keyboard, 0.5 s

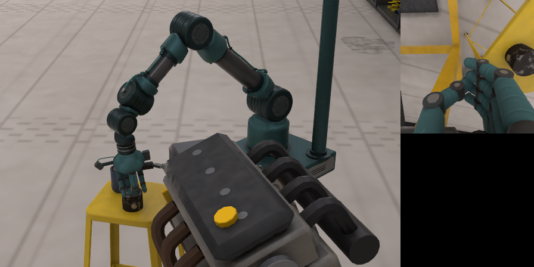R -220 998 1747, 10 99 2, -31 2 95, 0, tips 0 -1 141, 35 3 146, 12 5 147, -12 5 148, -35 2 146. Camera 1803, 0 41 91, 100 0 0

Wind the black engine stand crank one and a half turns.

> d31 f27 s97 thumb 0 2 -1 index 0 -1 -1 middle 0 -3 -1 ring 0 -3 -1 little 0 -2 -1
